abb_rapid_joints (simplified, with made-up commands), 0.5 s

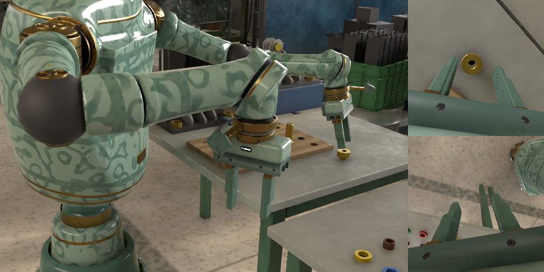R joints 97 66 -86 110 128 -113 6, 454 -336 984, -1 1 -100, -96 27 1, 48. L joints 67 37 -52 70 89 -98 38, 635 305 877, 25 -8 -97, -25 -97 1, 54. Torso joints 304. Base. Camera 538 -1071 1376, -20 92 -35, 97 22 2
T_ROB_R: MoveAbsJ [96.7,66.0,-86.1,109.6,127.7,-113.0,6.1], v10, fine, tool0;
T_ROB_R: g_MoveTo 47.8;
T_ROB_L: MoveAbsJ [67.0,36.7,-52.3,69.7,88.8,-97.7,38.2], v10, fine, tool0;
T_ROB_L: g_MoveTo 53.8;
Set_torso [304.1];
Set_base [0.0,0.0,0.0];

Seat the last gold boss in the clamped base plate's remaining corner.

T_ROB_L: MoveAbsJ [66.9,36.6,-52.3,69.6,88.6,-97.5,38.1], v10, fine, tool0;
Set_base [0.1,-0.2,0.0];
